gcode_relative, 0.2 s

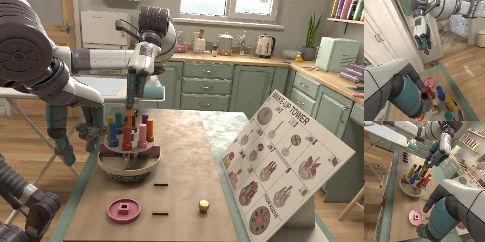R 619 -308 1062, 0 0 -100, 23 97 0, 19, tips 21 30 153, 22 86 155, 8 54 93. L 610 -35 1075, -18 -10 -98, -37 93 -3, 7, tips 22 -38 153, 24 -76 155, 9 -56 78. Camera 907 -739 1343, -19 90 -39, 97 23 7

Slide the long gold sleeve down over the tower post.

T1 G91 G1 X0.0 Y0.0 Z0.0 A0.0 B0.0 C0.0 S19.3
T2 G91 G1 X0.0 Y0.1 Z-14.6 A0.0 B0.0 C-0.2 S0.0
